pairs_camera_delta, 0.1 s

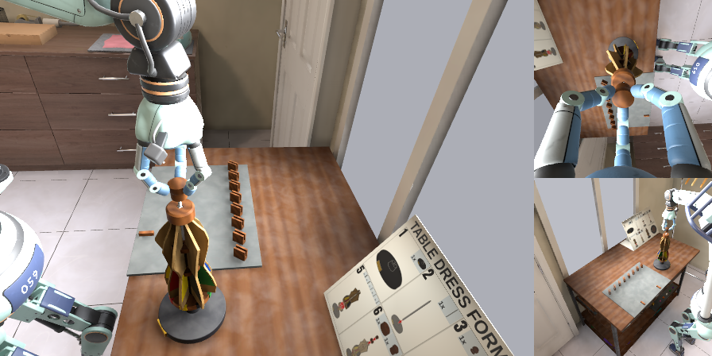R -144 7 528, -7 79 61, -89 -33 33, 27, tips 0 -21 146, 18 11 146, -19 11 146. Base. Camera 717, 7 -79 -61

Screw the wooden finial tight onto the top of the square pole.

position x=-1 y=+5 z=+3 rotation rx=-0.1 ry=+0.1 rz=+0.0 grip=-15 thumb thumb_x=+0 thumb_y=+7 thumb_z=-3 index index_x=-10 index_y=-6 index_z=-5 middle middle_x=+10 middle_y=-6 middle_z=-4
